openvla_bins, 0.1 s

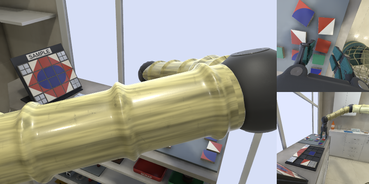R 40 140 908, -2 87 50, -52 42 -74, 58. Camera 630, 1 -87 -50

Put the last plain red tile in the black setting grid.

128 129 128 128 128 128 131
